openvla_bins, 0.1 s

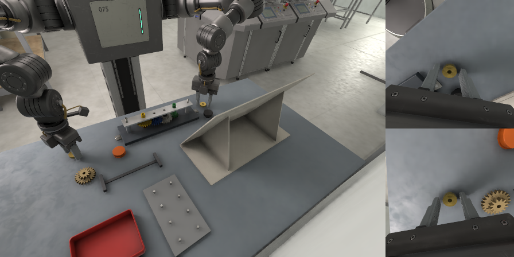R -402 80 631, -7 70 71, 87 39 -30, 42. L 48 -117 864, -7 70 71, 96 24 -14, 42. Base. Camera 1401, 6 -70 -71

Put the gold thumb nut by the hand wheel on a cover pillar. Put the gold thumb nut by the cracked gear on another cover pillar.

128 128 128 128 128 128 97 128 129 128 128 129 127 97 128 128 128
